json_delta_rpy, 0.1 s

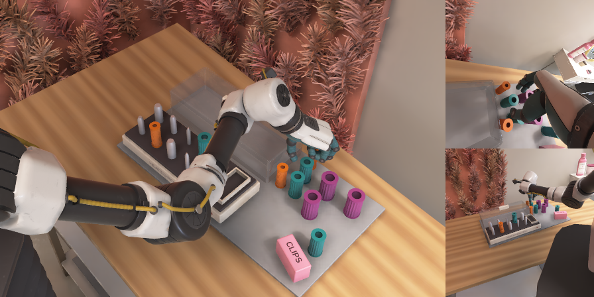R 435 -640 913, 0 0 -100, 17 -99 0, 46, tips 15 16 124, 24 77 125, 6 78 125, -10 40 66, -21 39 59. Base. Camera -393 -492 1875, 66 3 -75, 5 -100 1

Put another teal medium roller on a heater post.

{"arm": {"position": {"x": 0.1, "y": -0.3, "z": -7.8}, "grip": 0.39, "thumb": {"thumb_x": 0.0, "thumb_y": 2.5, "thumb_z": 0.0}, "index": {"index_x": 0.0, "index_y": -2.5, "index_z": 0.0}, "middle": {"middle_x": 0.0, "middle_y": -2.0, "middle_z": 0.0}}}
